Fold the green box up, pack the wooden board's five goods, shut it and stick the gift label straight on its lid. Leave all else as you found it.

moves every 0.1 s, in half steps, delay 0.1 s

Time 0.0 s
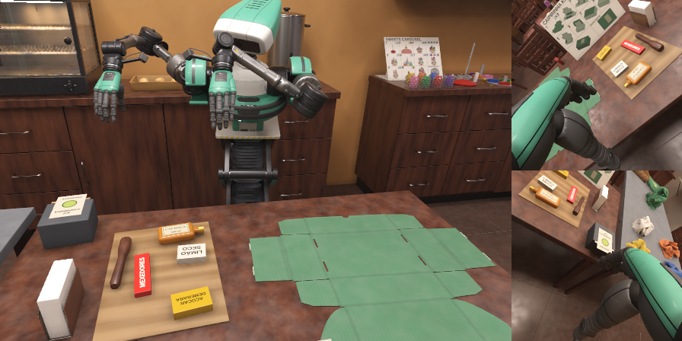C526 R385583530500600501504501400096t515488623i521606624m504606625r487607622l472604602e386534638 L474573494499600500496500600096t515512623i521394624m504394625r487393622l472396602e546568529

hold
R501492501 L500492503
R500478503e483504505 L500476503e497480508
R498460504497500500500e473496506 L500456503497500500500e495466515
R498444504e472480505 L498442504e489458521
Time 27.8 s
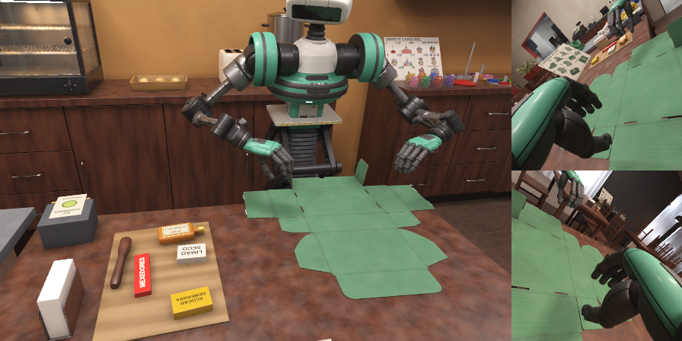C526 R521613483541590487586457472042t515518625i521575625m503575625r487576621l472578610e446590568 L621613494464590477577543548042t515481624i521425626m504425625r487424622l472422610e665592596

hold
R500500500
B496500500
B485498500
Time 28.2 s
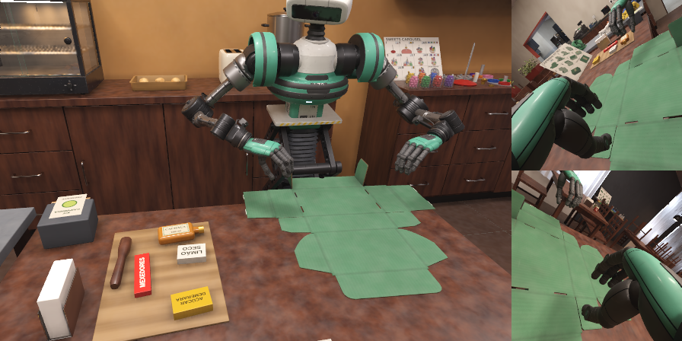C526 R521613483541590487586457472042t515518625i521575625m503575625r487576621l472578610e446590568 L621613494464590477576543548042t515481624i521425626m504425625r487424622l472422610e665592596

B470496500
B459494500
B458494500
B467495500
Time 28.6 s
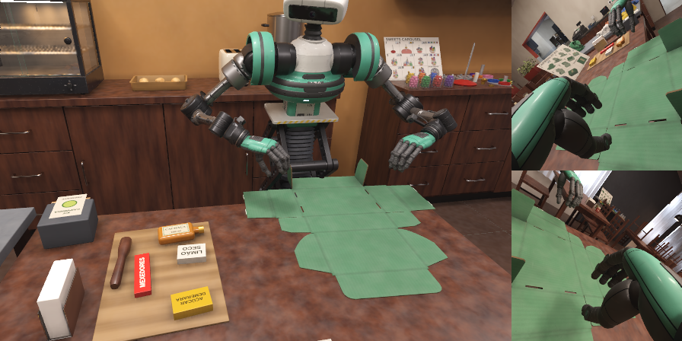C526 R518613492541591487586458472042t515518625i521575625m503575625r487576621l472578610e443590578 L618613504464590477576543548042t515481624i521425626m504425625r487424622l472422610e661592606

B484498500
L505508487503500500500
hold
L502502496
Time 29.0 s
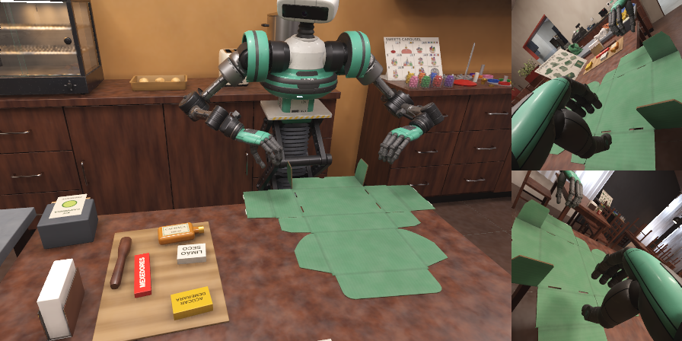C526 R515613501541590487586457472042t515518625i521575625m503575625r487576621l472578610e440590586 L615612513464591477577543548042t515481624i521425626m504425625r487424622l472422610e659592615

hold
hold
hold
hold
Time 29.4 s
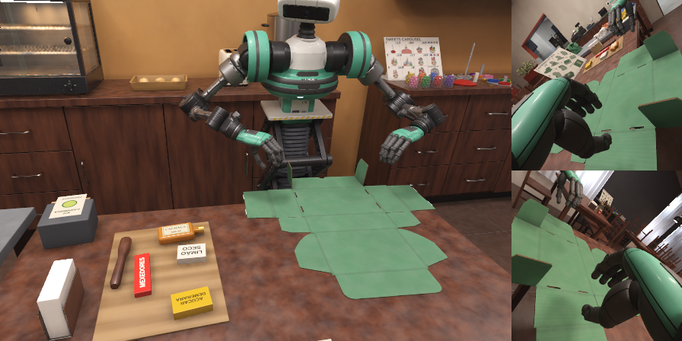C526 R515613501541590487586457472042t515518625i521575625m503575625r487576621l472578610e440590586 L615612513464591477577542548042t515481624i521425626m504425625r487424622l472422610e659592614

hold
hold
hold
R505516465499504499500t500501500i500499500m501499500r500499500l500499500 L508516465499498501500t500499500i500501500m500501500r500501500l500501500
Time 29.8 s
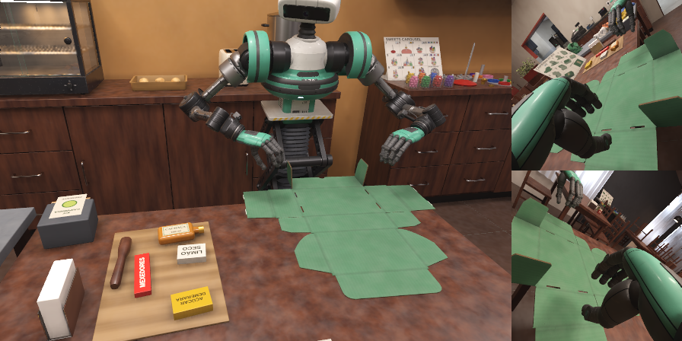C526 R515613500541590487586457472042t515518625i521575625m503575625r487576621l472578610e440590586 L615613512464591477577542548042t515481624i521425626m504425625r487424622l472422610e659592614

R511532424499506496500t500503500i500498500m501498500r500498500 L518534426497494503500t500498500i500502500m500503500r500502500
R514542401497508494500t501505499m500499500r500497500l500498500 L524542403497492506500t500495500i500503500m500501500l500502500
R514542401497508494500t500503500m500498500r500498500l501500500 L524542403496492504500t500498500m500502500r500502500l500500499
R516540406497508494500t500503500m500499500r500498500l501497500 L523540407496492504500t500498500i500502500r500502500l500503500
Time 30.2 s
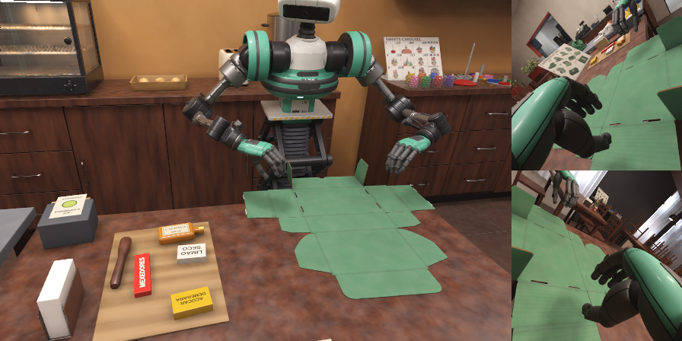C526 R517619489542589485584455470038t515521624i521573625m504573625r487574621l472577610e446594577 L618618500463590475574545550038t515479624i521427626m504427625r487426622l472423610e655595605

R515538409496508496500t500506499i500497500r500498500l500497500 L521540409497492503500t500494499i500504499m500503499r500503500l500503500
R514540407496508496500t501500500i499500500 L523540407497492503500t500500501i500501500m500501500
R514542407497508497500t500504499i500498500m500499500r500498500l500498500 L524542409496492501500t500496500i500503500m500501500l500502500
R514542424497508497500t500498500m500498500 L519542424496492501500t500501500i500500501m500501500
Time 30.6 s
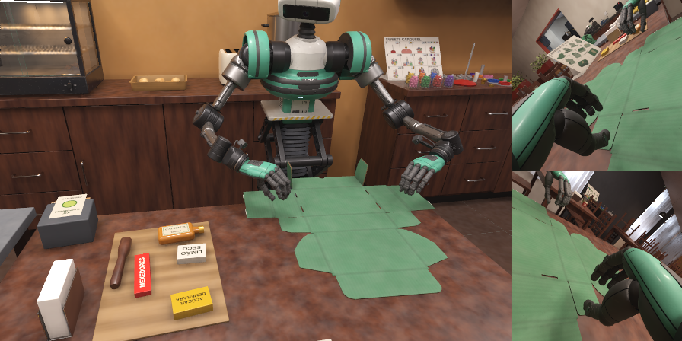C526 R520627469545588482581452466032t515525624i521571625m504573625r487572621l472574610e458598564 L623626481461588472570548553031t515475624i521430625m504429625r487429622l472426609e647596587

R510542447497506497500t500501500i500499500m499500500 L513540447496494501500
R504538475t500505500i500497500m500499500 L506538475t500502500i500499500m500501500
R500532492t501510498i500495499m500498499 L503532492
R499520499t500498500i500499500m500498500 L501520499
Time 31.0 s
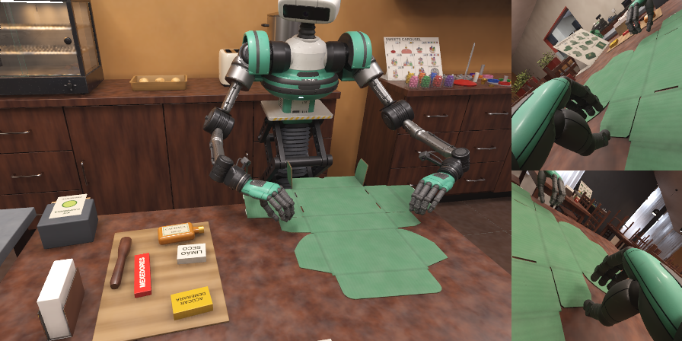C526 R523635457546586480579450464030t515526624i521570625m504572625r487570621l473573610e468598555 L626635469461586469567550554031t515476624i521430626m504429625r487429622l472427609e640592574

Ri500502500 L500506500
Ri500503501m500500501
hold
hold
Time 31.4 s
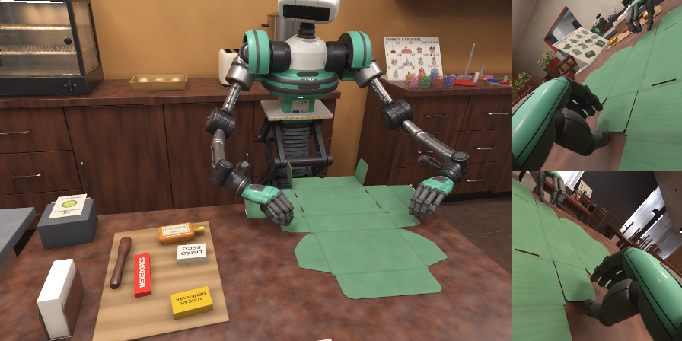C526 R522638457546586479579450464029t515526624i521569625m504570625r487570621l473573610e469598554 L626637469461586468567550554031t515475624i521430626m504430625r487429622l472427609e640592573

Rt500499501
Lt499502501
R499502499 Lt499503501
hold
Rt499498500
Rt499497500 Lt499504501
hold
R506500500 L494504500
R511500500t499496501 L487506498
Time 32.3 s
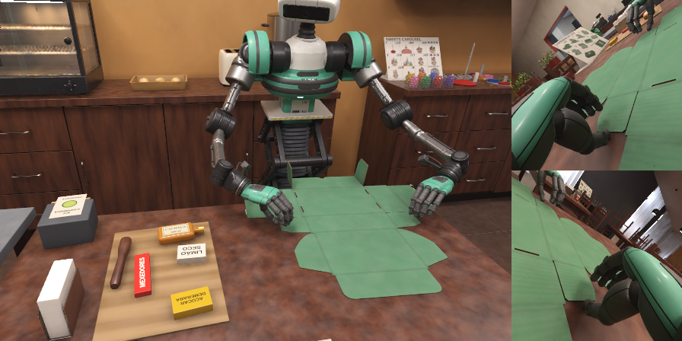C526 R522638457546587479579450464030t516525624i521570626m504570625r487570621l473573610e469598554 L626637469461587468567550554030t515475625i521430626m504430625r487429622l472427609e640592573

R518502502 L482506498t500504500
R521502502 L479506498
R518496502t500498500 L482500498
R514486503 L483490499
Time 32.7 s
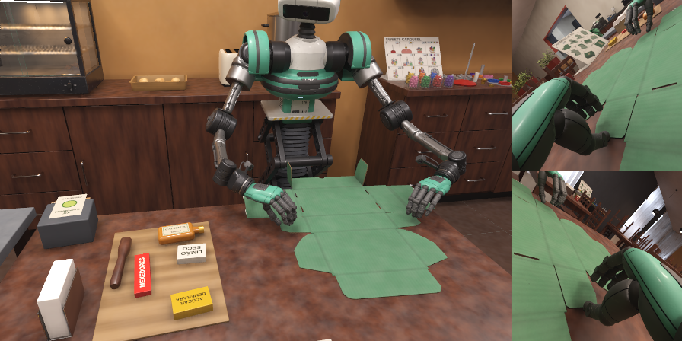C526 R525638457545587479579450464033t514523625i521570626m504570625r487570621l473573610e470599554 L623636469462587468567550554033t513478624i521430626m504430625r487429622l472427609e639592573

R513472502t503502500 L486476500t504499500
R513456502t504505500 L486458500t505496500
R520448503t505508500 L480446499t506493500
R527446505t506510499 L472446499t507490500
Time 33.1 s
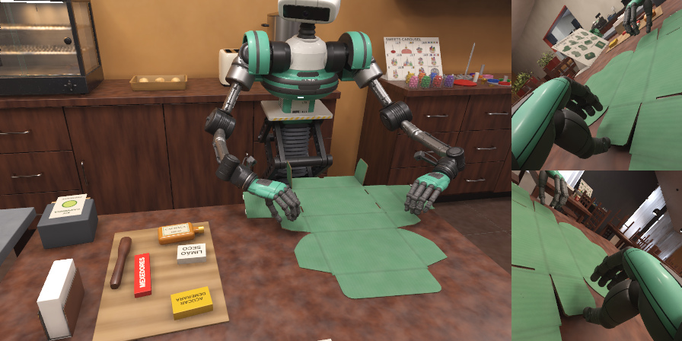C526 R527633457545587479579450464040t511516625i521570626m504570625r487570621l473573610e468598555 L621632468462587468568550555040t511485625i521430626m504430625r487429622l472427609e640593575

R527458505t507512499 L472460499t508488499
R518480502t508513499 L480482499t509486499
Rt508513498 Lt509486498
Rt509513498 Lt509486498
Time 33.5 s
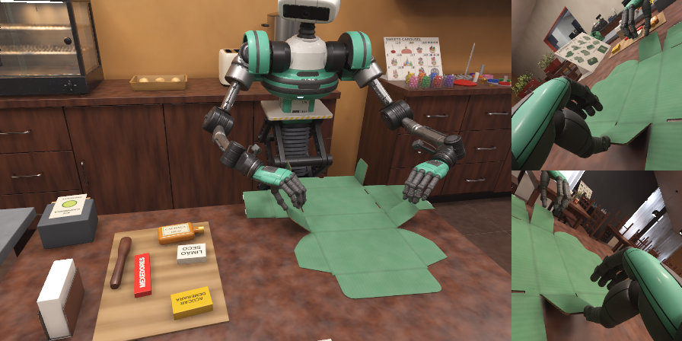C526 R530624458545587479579451464037t512519625i521570626m504570625r487570621l473573610e467597554 L618623468462587468568549554038t512482625i521430626m504430625r487429622l472427609e641593576

R508504500 Lt509487498
Rt508511498 Lt509488498
Lt508489499
R508510500
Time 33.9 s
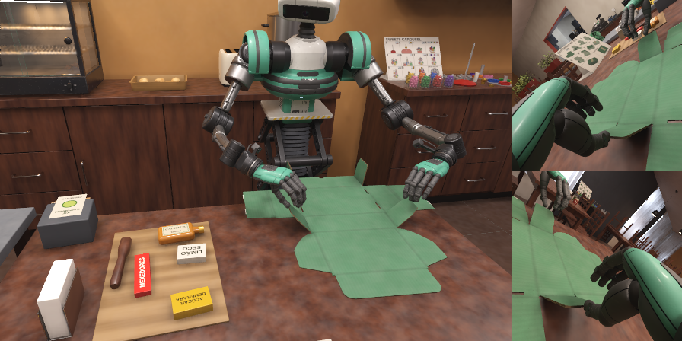C526 R530623458545587479579451464029t515526623i521570626m504570625r487570621l473573610e467597554 L618622469463587468568549554031t514476624i521430626m504430625r487429622l472427609e642593576

Rt506504500 Lt507492499
Rt505501501 Lt507494499
Rt504499502
R509512497501500499500t504497502 Lt506497500
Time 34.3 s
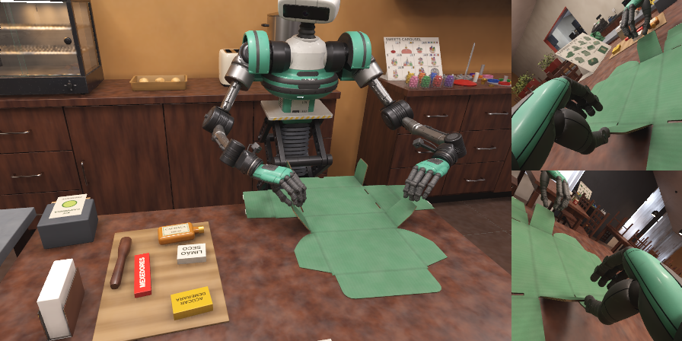C526 R530623458545587478579450464024t517531622i521570626m504570625r487570621l473573610e467597554 L618622469462587468568549554027t516472624i521430626m504430625r487429622l472427609e642593576

Rt504496502 Lt505498500
Rt504497501 Lt505499501
R510512502 Lt505500501
Rt505500500 Lt505499501
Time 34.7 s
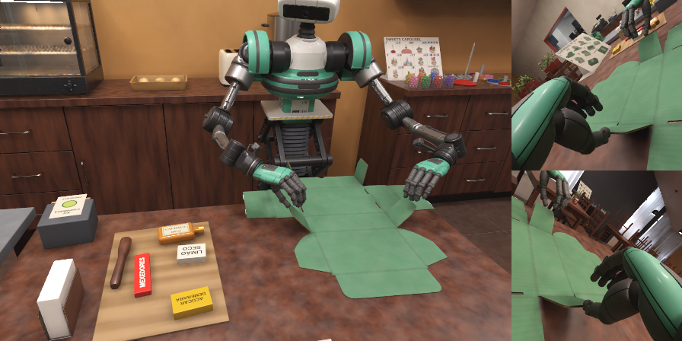C526 R530623458544587479579451464031t515524625i521570626m504570625r487570621l473573610e467597554 L618622469462587468568549554028t516473624i521430626m504430625r487429622l472427609e642593576

Rt506502500 Lt505498500
hold
Rt507504499 Lt506495499
Rt507505499
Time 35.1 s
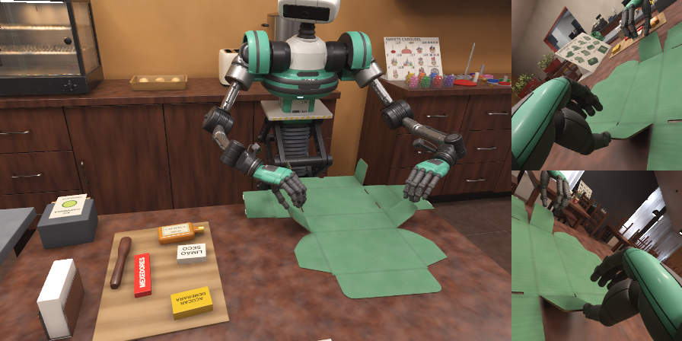C526 R530624458544587478579451464035t513521625i521570626m504570625r487570621l473573610e467597554 L618622468463587468568549554034t514479625i521430626m504430625r487429622l472427609e642593576

R500510500500500494500t508503499i500502500m500503500r500503500l500502500 L497512500500500506500t507495499i500498500m500498500r500498500l500498500
R472514493495500483500t508497500i500508500m500508500r500508500l500508500 L525516501492500515500t507501499i500492500m500492500r500492500l500492500
R448526489491500476500t508500500i500503500m500503500r500503500l500503500 L550528500487500521500t507497499i500497500m500497500r500497500l500497500
R455550490492500483500t503494500i500506500m500506500r500506500l500506499 L542550501488500517500t503505499i500494500m500494500r500494500l500494500
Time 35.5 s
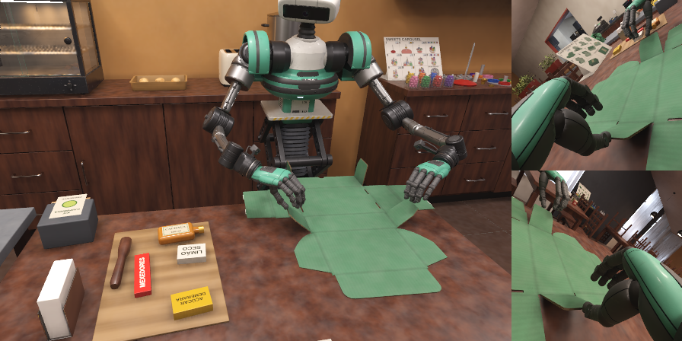C526 R529624458546586478578449464035t515522624i521571626m504571625r487572621l473574610e467598555 L619623468461586468567551554035t515478625i521429626m504429625r487428622l472426609e641593576

R489562497496500493500t496491500i500507500m500507500r500507500l500507499 L511562500t496511500i500493500m500493500r500493500l501494500
R537544504t494491500l500506500 L463544496t495511500
R566508506l500504500 L434510491l500495500e484518509
R563472506503500506500m500502500e501500501 L435474492503500494500t498503500e498516518
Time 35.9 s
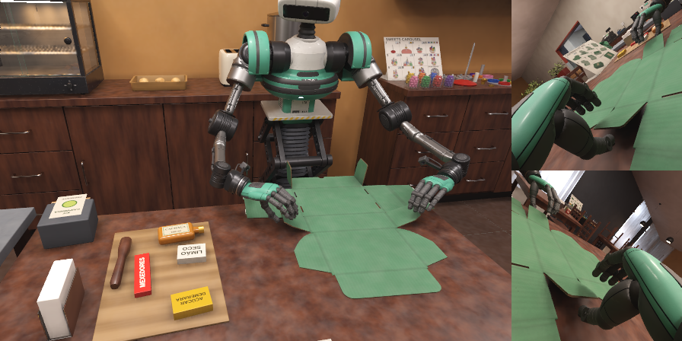C526 R524634456555580475573440467051t519515625i521580626m504580626r487581621l472583609e472600555 L624633468453580462562560550050t519484624i521420626m504420625r487419622l473418610e637593573

R549454506504500510500l500501500e487490495 L452454496506500492500e509506516
R545448504505502511500 L453448494507498490500t499500501
R555460506505500511500t500501500r500498500l500498500 L445458491507500490500t499498500r500502500l500502500
R558472506505500509500t500506500i500498500m500498500r500494500l500494500 L444472493506500492500t500493500i500502500m500501500r500506500l500507500
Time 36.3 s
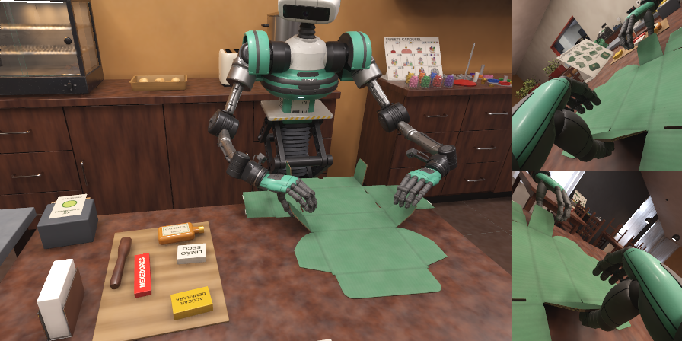C526 R537627458550583477576445465058t515510624i521582626m504583625r487583621l472585609e472600554 L611626466458584465565555553058t515490624i521418626m504417625r487417622l472414610e638595575

R554486507504500507500t501511499i500496499m500497499 L446486496506500495500t501489500i500504500m500502500
R548502510t501513499i500495499m500497499 L450502500t502487499i500505500m500503500
R542512513t501506500i500498500m500499500 L455512501t501493500i500502500m500501500
R539524513t501505500i500497500m500497500r500498500l500497500 L459524503t501497500
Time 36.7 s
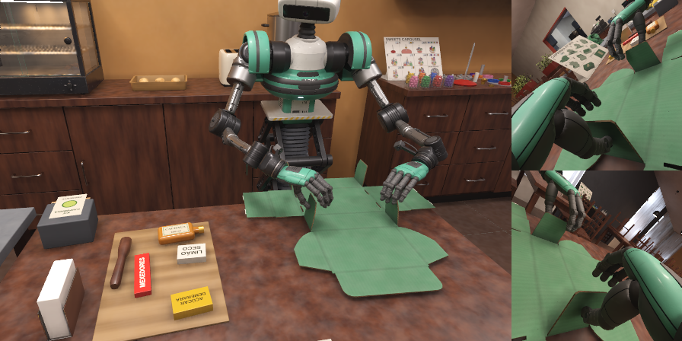C526 R548624459545587479579450464047t515517624i521579625m504580625r487577621l472580609e474599552 L600623465461587469567550555048t515483624i521421626m504419625r487423622l472421610e636595574

R538532511t501504500i500496500m500496500r500496500l500495500 L462530500t501495499i500504499m500504499r500502500l500502500
R537536507t501506499i500495500m500495500r500496500 L463536499t501494499i500505499m500505499r500505500l500505500
R535536505t501507499i500495500m500495500r500496500l500496500 L465538498t501493499i500506500m500505500
R525532504t501508499i500495500m500496500r500497500 L476534498t501493499i500505500m500504500r500505500l500504500
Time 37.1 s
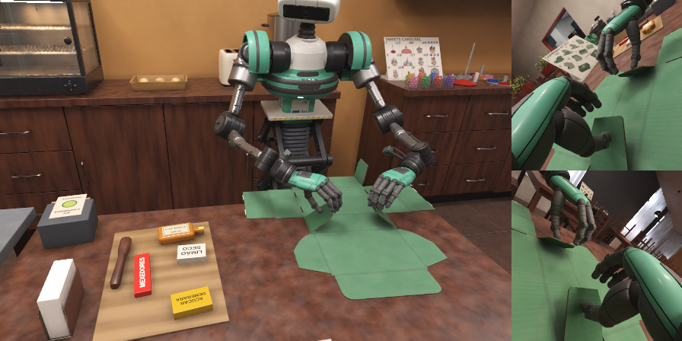C526 R556630461546587479579450464038t515523624i521574625m504577625r487574621l472575609e478601553 L592629465461587469567550555038t515477624i521425625m504423624r487425622l472423610e632597574

R514528503t501507499i500495499m500496500 L484528498t501494499i500505500m500504500
R506516500t500506499i500495499m500496499 L494516500t500494499i500505499m500505500
R503506500t500505499i500496499m500496499 Li500504499m500504500
R500500500i500497500m500497500 Lt500496500i500503500m500504500
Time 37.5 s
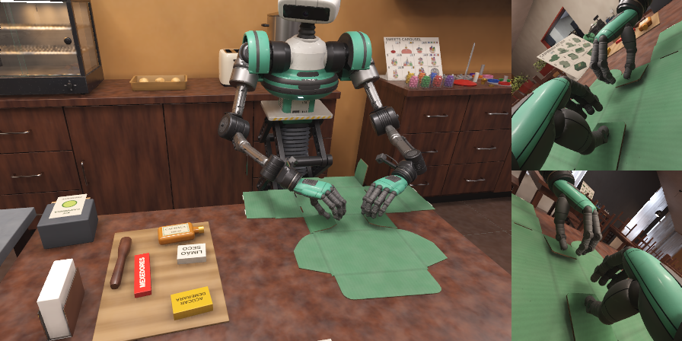C526 R560636462546587479579450464024t516531622i521568624m504571625r487571621l472573609e482602553 L588635465461587469567550555025t516469622i521431625m504428625r487429622l472427610e629598573

Rt499489502i500503501m500500501 Lt499509502i500498501m500501500
Rt499486503 Lt499512503m500500501
Rt499485503 Lt499514503
Rt499488502 Lt499512502
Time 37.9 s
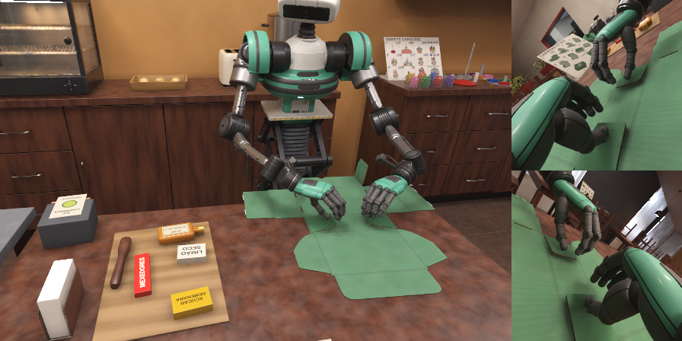C526 R560635462546586479578450464026t515528623i521569625m504570625r487571621l472573609e482602553 L588634465461587468567550555025t515471623i521431625m504431625r487430622l472427610e629598574

R497500500501496501500 L503500500500504500500
R489486500501484501500t500490501 L510488502501516499500t500510501
R480472499500470500500t500488501i500503500m500503500r500502500l500502500 L520474503501530499500t500512501i500497500m500498500r500498500l500498500
R472458496500462500500 L528460504500536500500t500508500
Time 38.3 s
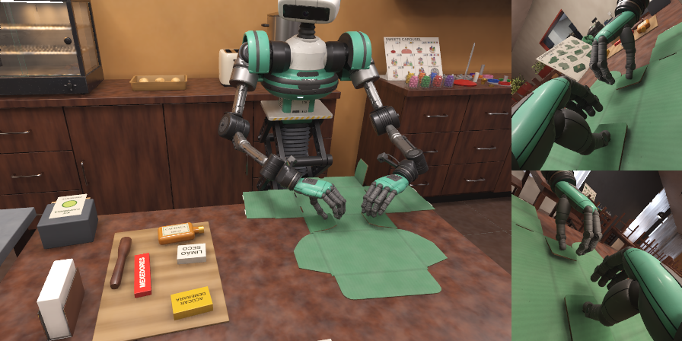C526 R559634462546587481580450467035t514520625i521570625m504570625r487571621l472573609e482601552 L589633465460587470570550552034t514479625i521431625m504430626r487430622l472427610e629597572

R465456498500460500500t500494500i500504500m500504500r500504500l500504500 L534458504500538500500t500505500i500497500m500497500r500497500l500497500
R456462497501462504500i500503500m500503500 L542462507502538496500t501504499i500496500m500496500r500496500l500497500
R453472500501464510500t500502499i500504500m500504500r500504500l500504500 L546470508503536492500t501499499m500496500r500496500l500496500
R457482513502472514500t500505499 L545484513505532485500t500496499
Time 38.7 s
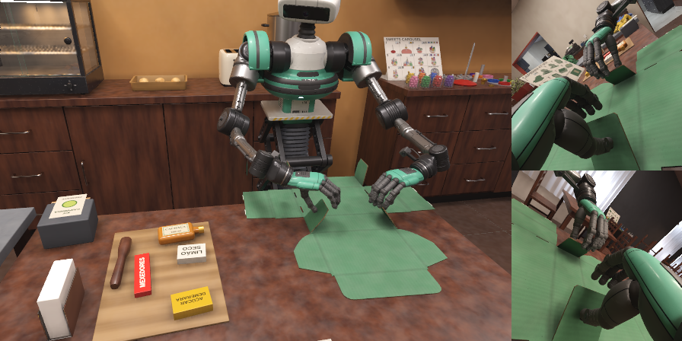C526 R553627462549587492586450487047t514512625i521573625m504573625r487574621l472576609e482593543 L594626466455587480580550535044t514487625i521427625m504428626r487427622l472425610e630586562

R465490530501482516500t500501499i500505500m500505500r500506500l500505500 L538494520506526478500t500498500i500496500m500495500r500496500l500495500
R480494552501498510500i500505500m500505500l500505500 L520502533506516475500t500503500i500493500m500493500r500494500l500494500
R494492566501508504500 L506504547506508475500t500504500i500494500
R503494577500518500500t501498500r500502500l501502500e434538573 L494508558506504475500t500502500i500498500m500498500r500498500l501499499
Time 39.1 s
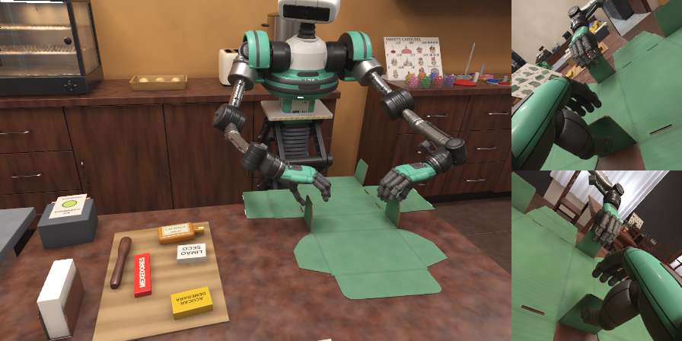C526 R545624467541591500591459501051t514514624i521579625m504579625r487580621l472582609e477591542 L603624471464593492591537518049t515486624i521422625m504421626r487421622l472418610e631578556

R516494584499530499500t501493500i500507500m500507500r500507500l501507500 L492508565505504470500t500505500i500495500m500495500r500494500l501495499e551536560
R526496591499542496500t500497500i500503500m500503500r500503500l500502500 L489514570505504468500t500503500i500497500m500498500r500497500l500497500
R534494586500550494500t500493500i500507500m500507500r500507500l500505499 L477522566507502469500t500507500i500492500m500493500r500492500l500496500
R539492576499554493500t500498500i500502500m500502500r500502500l500501500 L463526551505502473500t500502500i500498500m500498500r500498500l500499500
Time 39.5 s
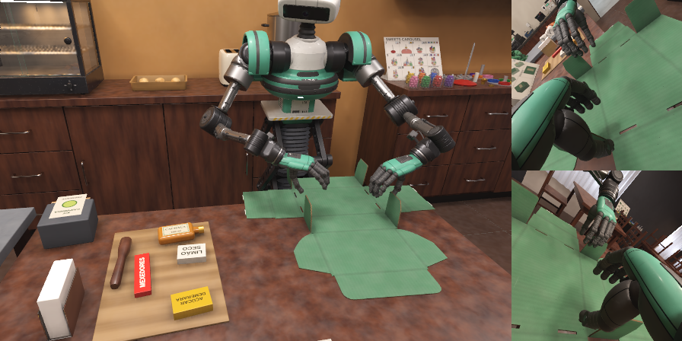C526 R547623484540591491589459483062t515509624i521585625m504585625r487586621l473588609e463599560 L603627484485599497597516516060t515491624i521416625m504416626r487415622l473413609e641586568

R540496572497552491500t500493500i500507500m500507500r500507500l500505499e493534597 L454532533503502480500t500507500i500494500m500493500r500493500l501497499
R536500576497550491500t500498500i500502500m500502500r500502500l500502500e523546612 L451536518503502486500t500503500i500498500m500498500r500498500l501499500
R526504580496546493500t500493500i500506500m500507500r500507500l500506498e546550627 L463534507503500492500t500508500i500493500m500493500r500493500l500495499
R517508585496542496500t500491500i500508500m500508500r500508500l500508497e559540645 L477530505502500496500t500509500i500491500m500491500r500492499l500493497
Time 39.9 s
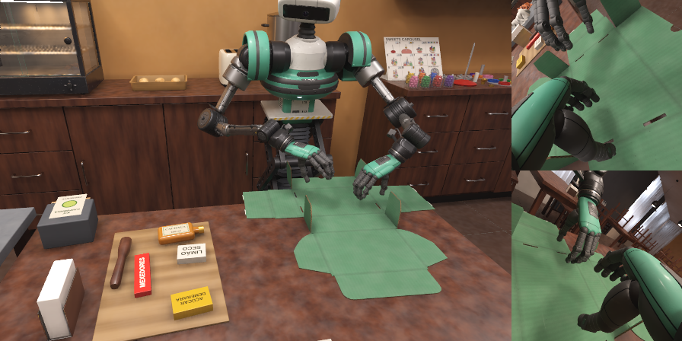C526 R555622499539589475575454452072t515504624i521591625m504590625r487591622l472592608e460606580 L595633492500600500599500516071t515496624i521410625m504410626r487409622l473410609e641589572

R510514592497538497500t500492500e569524663 L493528504l499492497
R505516599496534496500e568496675 L499526501
R497524605493522496500e537464668 L501528501l499495498
R490530603487512493500e504438644 L501530501m500499500
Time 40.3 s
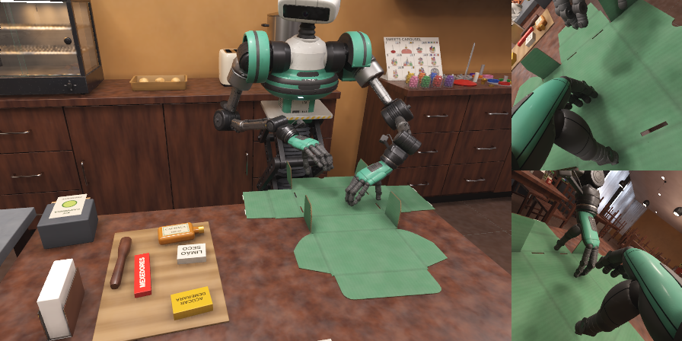C526 R557623517535586462557449435088t515495624i521598625m504598625r487599622l472599605e472610613 L592638492502600500599498516089t515505624i521401625m504402625r487402621l472403606e639591572

R489548587483504488500 L501530501502500496500
R491568566479502484500 L501528501
R493586537474500481500 Lt500499500m500498502
R495588515474500481500
